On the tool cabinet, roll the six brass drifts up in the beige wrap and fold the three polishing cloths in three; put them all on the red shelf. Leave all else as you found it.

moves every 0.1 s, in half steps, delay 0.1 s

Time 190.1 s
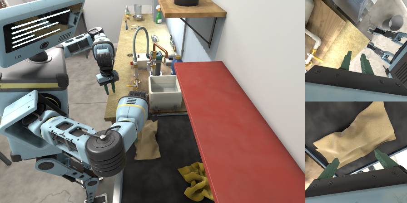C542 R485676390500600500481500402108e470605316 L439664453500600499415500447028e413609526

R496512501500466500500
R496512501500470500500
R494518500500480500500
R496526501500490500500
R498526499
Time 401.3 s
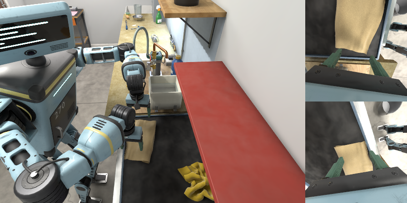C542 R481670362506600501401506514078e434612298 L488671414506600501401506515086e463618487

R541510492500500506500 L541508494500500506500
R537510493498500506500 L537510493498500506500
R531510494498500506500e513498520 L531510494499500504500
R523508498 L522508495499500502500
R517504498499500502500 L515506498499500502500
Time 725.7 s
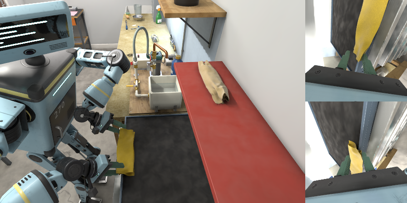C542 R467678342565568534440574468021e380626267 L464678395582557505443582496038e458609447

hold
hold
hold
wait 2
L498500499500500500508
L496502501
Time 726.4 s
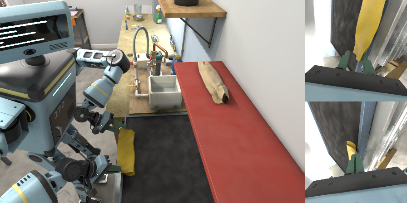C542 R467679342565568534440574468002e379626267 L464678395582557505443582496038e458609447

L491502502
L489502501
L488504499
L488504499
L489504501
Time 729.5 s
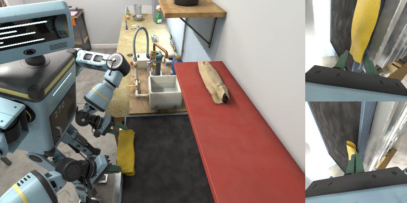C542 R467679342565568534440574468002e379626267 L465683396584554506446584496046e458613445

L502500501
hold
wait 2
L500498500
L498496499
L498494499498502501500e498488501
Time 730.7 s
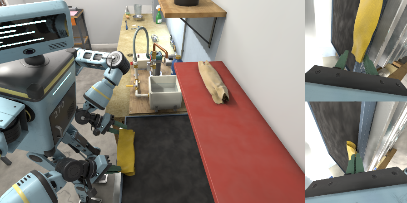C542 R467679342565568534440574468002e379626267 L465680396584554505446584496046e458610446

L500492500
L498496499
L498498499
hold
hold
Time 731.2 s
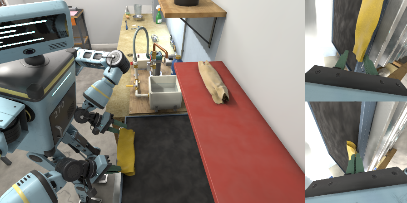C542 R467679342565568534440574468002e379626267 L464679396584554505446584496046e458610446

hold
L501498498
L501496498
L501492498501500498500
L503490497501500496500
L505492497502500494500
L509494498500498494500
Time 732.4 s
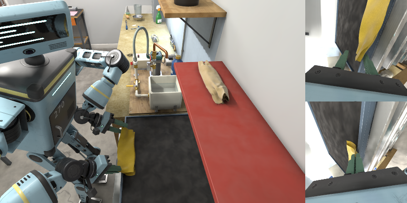C542 R467679342565568534440574468002e379626267 L466676395586550506450586496046e457608445

L498502499500500500460
L496504501500500500460
L494504500500500500460
L494504498500500500470
hold
hold
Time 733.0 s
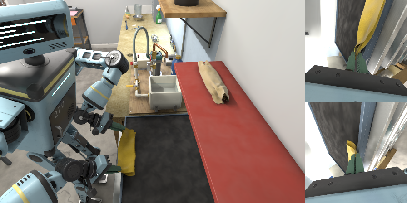C542 R467679342565568534440574468002e379626267 L465677395586550506450586496003e457609444

hold
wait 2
R500496500 L500498500
R502492501 L502494501
R504488499499502502500 L501490502
R504486499 L501488502499500502500
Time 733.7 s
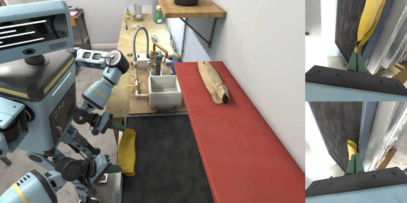C542 R467677342565568534440573469002e379626267 L465676395586550506450586496003e457609445

R504486501500502500500 L502486501
R504486501500502500500 L502486501499500502500
R504486499500502500500 L502488501499500502500
R504488499500502500500 L502490501
R504490501 L502492501
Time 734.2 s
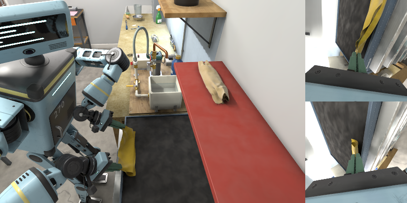C542 R468673342565568533439573470002e380625267 L466673395585552506448585496003e458606447

R502492501 L502494501501500502500
hold
L500498500500500500500
L500500500
hold
R502498501500502500500 L502498501
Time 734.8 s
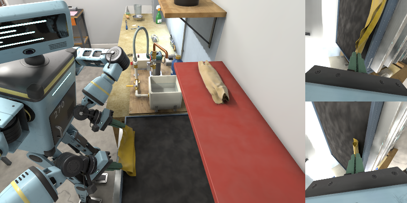C542 R468672342566568533439573470002e380625267 L466672396585553506448585496003e458606447

R506486500 L504484501
R510470501501502498500 L508470500499500502500e499470512
R515454500501502498500 L515456500e491442512
R519444499501502496500 L517446498499500502500e488436515
R523438500501504496500 L519438499499500504500e491448525
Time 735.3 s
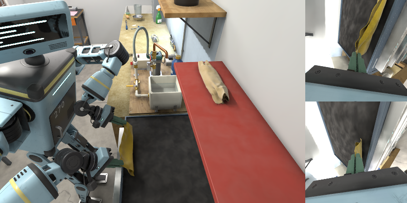C542 R471663342567567532440575471002e382623267 L469663395584553506447585496003e456595450

R525438500501504496500e518484503 L521438499e496458530
R525436500501502496500 L523436500499500502500
R527434499501502496500 L525434498499500502500
R527438499503504497500 L525438498500500500500
R530438498503504497500 L528438497501500498500
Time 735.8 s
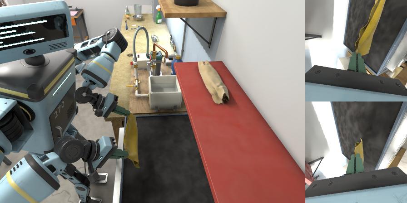C542 R478645342570564531441577474002e387620268 L475645395583555505445583496003e455586459

R530438498501504496500 L530438498501500496500
R532436498501502496500 L530438498
R532436498502502494500 L529438499501500496500e487470517
R532438498502504494500 L529438499e486470515
R532438498 L530438498499500496500e490474516
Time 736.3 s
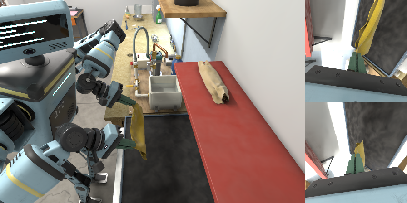C542 R486628341574561529444580477002e395616270 L483628395584553506447585496003e452578464

R532440498501502496500 L532440498e492476514
R532438498502504494500 L530438498
R532436498 L530438498501500498500
R532438498503502497500 L530440498501500496500
R532438498503502495500 L532438498
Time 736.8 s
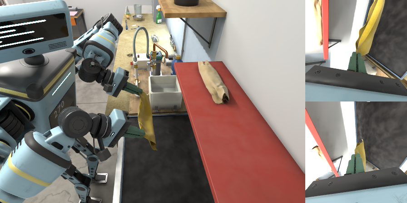C542 R495611341576558529446582480002e403611274 L491611394586551506449586496003e449573467

R532440496502504494500e525474515 L532438498499500496500
R534440497502504494500 L532438498500500494500
R533438499502502494500 L533440499502500494500e486482498
R535436499502502494500 L533440499502500492500e488484499
R536440497502502494500 L533442499500500494500e497496497
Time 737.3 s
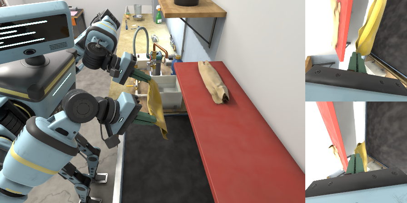C542 R504594340580554528449584482002e411604279 L500595394588547507453588497003e446569467

R536440497502502492500 L536440497500500494500
R538444498502504494500 L538444498500500494500
R538438498502504492500 L536440497500502492500
R542446499502502492500 L541446501500502492500
R549454501502502492500 L549456501500500492500
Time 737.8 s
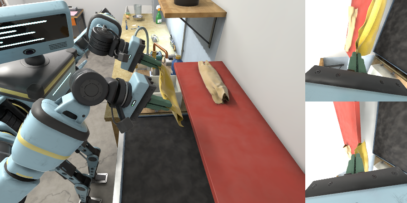C542 R514578340583548527454587485002e419598286 L510579393590542506458591497003e445568465

R560466501502502494500 L560468501500502494500
R566478501502500494500 L565478503502504494500
R568488501502500492500 L567488503502504494500
R565494503502502492500 L566494501499504496500
R559498503502502494500 L560496501499504496500e508516486
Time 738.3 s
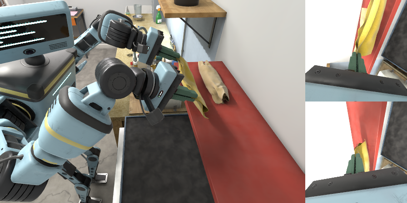C542 R532572340586543527459590487002e429595297 L528573394592538504462592498003e447572460

R551498503501500496500 L549498503499504496500e505510489
R537498501501500496500 L537498501501504496500
R525496500 L527498501
R513500499
R504500499 L502500501
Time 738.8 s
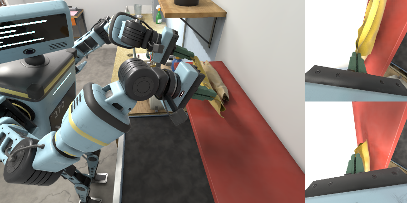C542 R541572341587541528461591487002e434594303 L537573394593536502464593499003e448574457

hold
hold
hold
hold
hold
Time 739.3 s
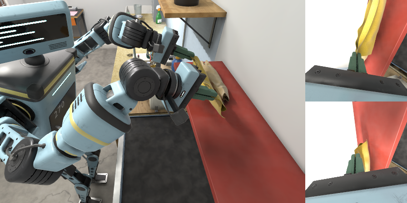C542 R541572341587541528461591487002e434594303 L537573394593536502464593499003e448574458

hold
L500500500
hold
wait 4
R504502501501500498500 L504502499
R506504502501500496500 L507506498499500498500
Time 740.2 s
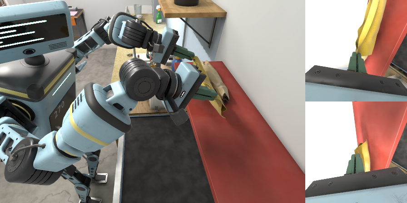C542 R541572341587541528461591487002e434594303 L537573394593536502464593499003e448575457

R508508502503498497500 L509510498
R508512500503498497500 L511512499501500496500
R506514500 L508514500501500498500
R502516501 L502518499
R496518501 L498518499499500502500
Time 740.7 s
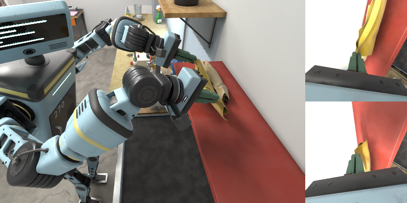C542 R543575341588538529464592488002e434597302 L539577394594534501466594499003e450576458

R492518500499500502500 L494518500501500504500
R490516499 L490516499
R488514499499500504500 L488514499499500504500
R488514499 L488514499499500504500
R486514498499500502500 L485514500501500504500
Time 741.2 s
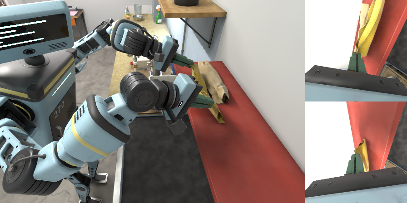C542 R540579341587540529462592488002e432599299 L536581394593537501463593499003e450577459

R486516498499500502500 L486516498501500504500
R485514500 L486514498
R486514498499500504500 L486514498499500504500
R488514499 L487512501501500504500
R487514501499500504500 L487512501501500504500
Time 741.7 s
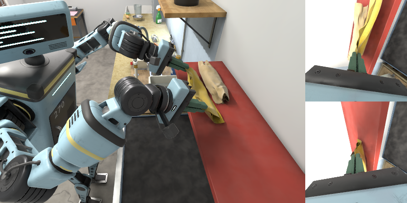C542 R536583341586542528460591487002e430601295 L533585394591541502459591499003e451577461

R486514498499500504500 L486514498499500504500
R485512500499500504500 L484514498499500504500
R485512500499500504500 L486514498501500504500e499496504
R488512499499500504500 L488512499e497494503
R488510497 L490510499499500502500
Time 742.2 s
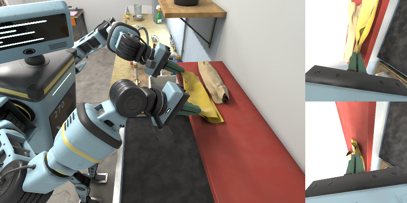C542 R533587340585546528456589486002e428602293 L529589393590544501456590499003e451577463

R492508500499498502500 L492508500499500504500
R496506501 L496506501
hold
R498500499 L500500500
hold
hold
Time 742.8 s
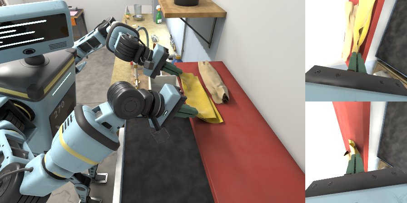C542 R531588340584547528456589486002e427603292 L528590393589545501455589499003e451577463

hold
R502500499 L501502498
R505502497499502502500 L503502497
R505502495 L505502497502500501500
R507502496498500501500 L505502495501500502500
R508504494498500501500 L506504493
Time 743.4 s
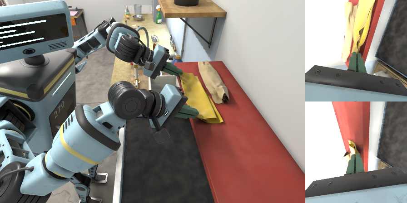C542 R532589339584547527455588486002e428602293 L528590393589546502454589499003e451577462

R507504496 L506504493
R505502495 L505502495
hold
R501500498
R500500500499500502500
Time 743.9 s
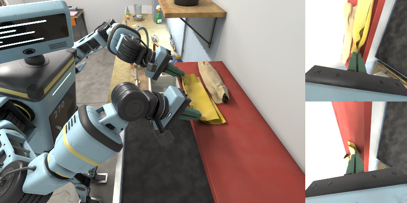C542 R533589338583548527454588485002e428602293 L530591391589546502454589499003e451578460

L500500500501500502500
hold
L500500500500500500500
hold
hold
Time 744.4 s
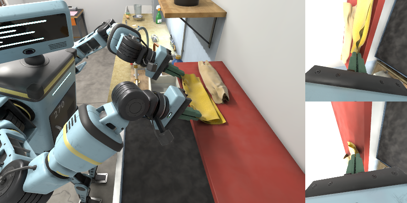C542 R533589338583549527453587485002e428602294 L530591391588547502453588500003e451578460

R500500500500500500515 L500500500500500500515
R500500500500500500513 L500500500500500500513
hold
hold
hold
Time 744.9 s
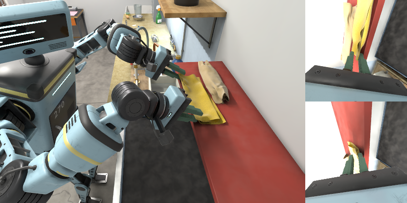C542 R533589338583549527453587485015e428602294 L530591391588547502453588500016e451578460

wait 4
R496498499 L498500499
R492498498 L494498500
R489496495 L487496501
R486494496 L485494500
R485494496 L485494500
R485494496501500498500 L485494500
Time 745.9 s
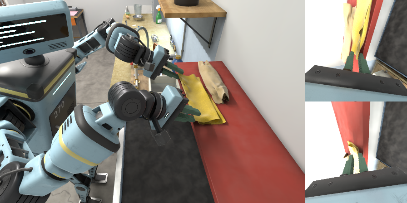C542 R531588338583549527454587485015e426602292 L527590391588547502453588500016e450577461

R486494496e487494488 L486496498
R488496497 L488496499
R490498497 L492498500
R494498498 L494496500498500499500
R496498499 L496500499
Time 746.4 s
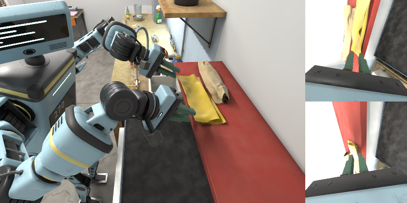C542 R528587337584548527454588485015e424601289 L524589391588547502453588499016e450576462

hold
R500500500
hold
R500500500502502501540 L500500500500500500525
R498494499505504503540 L491502502501500502500
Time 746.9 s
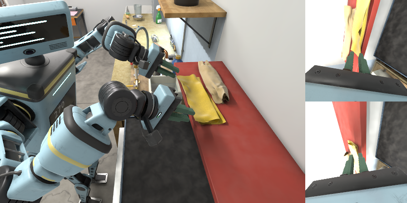C542 R527587337584548527454588486024e424601289 L523589391588547501453588499021e450576462

R496490499511508505540 L482502506500500506500
R492484500517512507540 L473502509500500508500
R489482501521516508527 L466506510500500508500e492484514
R491480504525518509500 L464508511500500508500e493486517
R494482507524518511500 L463512513499498510500
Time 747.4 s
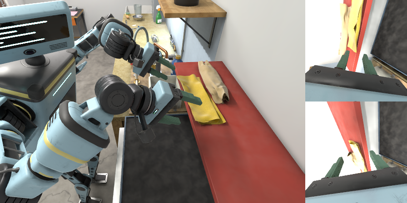C542 R525583337583549525448585506080e424600290 L516590393585552501448585499041e449573466

R497482512525518509500 L465514514501498513500
R500490516525518509500 L469522515501500513500
R502494517525520507500 L473528516499500512500
R502496515523520506500 L476530519498498514500
R504498516523520506500 L477532517500498515500
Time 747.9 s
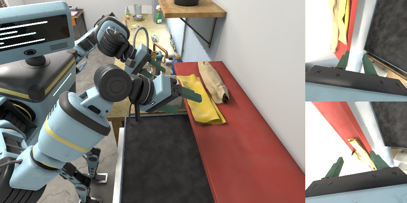C542 R525580341584550522445576535080e426597293 L508596398579562502438579498041e450574471

R504498518525520507500 L481534516501498513500
R506498518525520507500 L483536516501498513500
R505498520523520506500 L483534516499498512500
R506498522523520506500 L483534516499500512500
R506500522525520507500 L483534516499500512500e504506518
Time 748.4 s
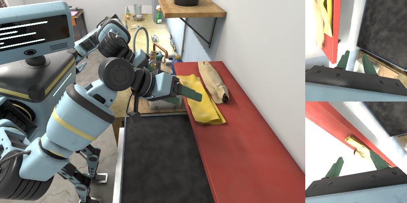C542 R526579346584551518450561561080e429596297 L503606402571570502430571497041e452577476

R506500522525520507500 L483536518501498513500
R505500522523520506500 L483534518501498513500
R506504522523518506500 L483538516498498514500
R506500522525520507500 L483534516499498512500
R506500522525520507500 L483534516499500512500
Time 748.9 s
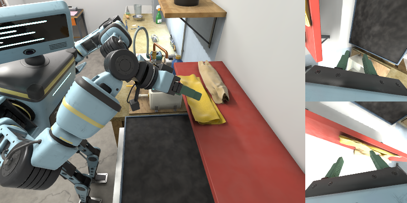C542 R528580352584553514460541582080e433594302 L498615407562578503422562496041e454580481

R506500522523520506500 L483534516499500512500
R506502522523520506500 L483534516501498513500
R505502522525520507500 L481534516501498513500
R506502518525520507500 L481534518499500512500
R507504520523520506500 L483534518499500512500
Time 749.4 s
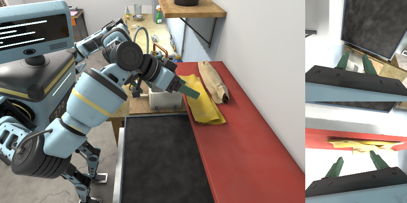C542 R530580358583555511475518595080e436593308 L493625411553585503415553495041e455585486

R510508534521518506500 L483534516501498513500
R516514541517518505500 L483534516501498513500e502510517
R519520546514516502500 L486530515499498510500
R519524546510512501500 L488524513500498508500
R517522538506510500500 L489518510500500506500
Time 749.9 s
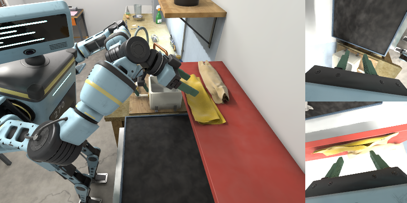C542 R534584369582556507490502599080e441593317 L489633415544590504411544493041e456588490

R512516526504508501500 L492514506499500504500
R507508512 L496508501499500504500
R501504504 L498502499
hold
hold
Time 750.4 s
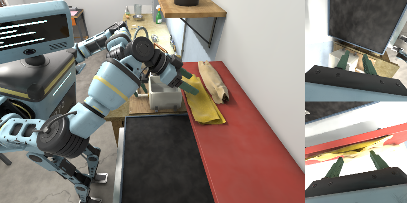C542 R535587372582557505493500600080e443594321 L488635416542591503409542493041e457589491

R501500498
R501504496
R502508494501500498500
R502508494
R502508494
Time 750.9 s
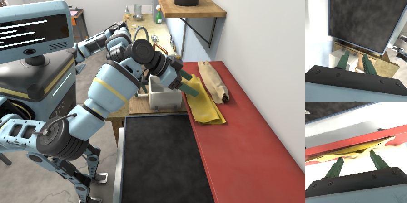C542 R536588371583556505493500600080e443595319 L488635416542591503409542493041e457589491

R502508494500498500500
R501508496
R501504498
R501502498
hold
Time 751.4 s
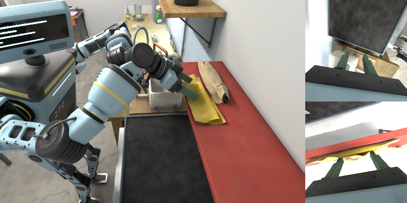C542 R536589370583556506492500600080e443596318 L488635416542591503409542493041e457589491

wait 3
R500502500
R500504500
R500504500e497496497
R500504500
hold
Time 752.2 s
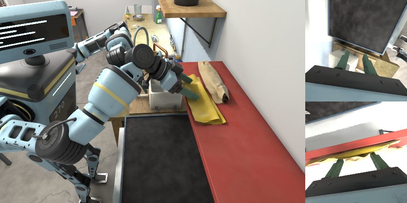C542 R536590370583556506492500600080e442596317 L488635416542591503409542493041e456589491

R500506500
R500504500
hold
R500504500
hold
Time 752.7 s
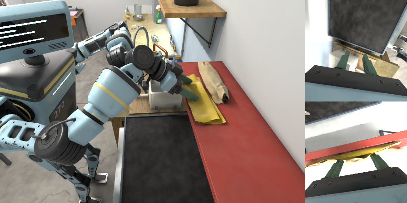C542 R536591370583556506493500600080e442596317 L488635416542591503409542493041e456589491

R500504500
hold
R500504500
hold
R500504500
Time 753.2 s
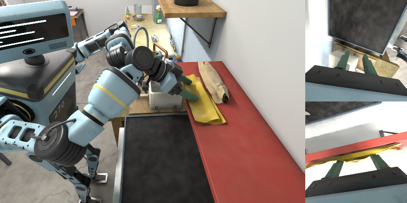C542 R536592370583555506492500600080e442597317 L488635416542591503409542493041e456589491

R500500500
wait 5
R501500496
R503502490
R502502484
R502502478500502500500
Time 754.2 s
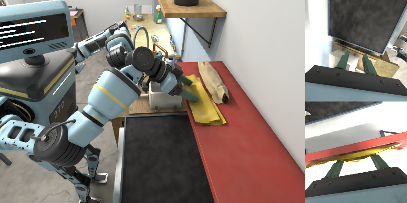C542 R536592369583556506492500600080e442597316 L488635416542591503409542493041e456589491

R503502474
R503502472500502500500
R503502474
R503502472
R503502472500502500500
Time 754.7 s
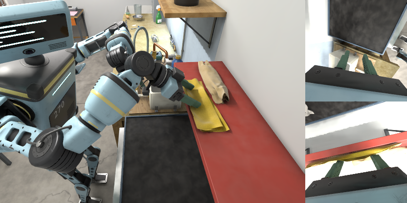C542 R537592362583555505494500600080e440598312 L488635416542591503409542493041e456589491

R504502476
R503502482
R502502486499502502500
R501502490
R501502496
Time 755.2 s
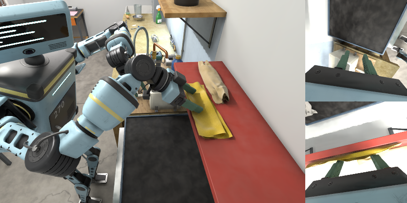C542 R537592357583556504495500600080e439598310 L488635416542591503409542493041e456589491

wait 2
R501502496
R503502488
R503502480
R503502474
R504502468
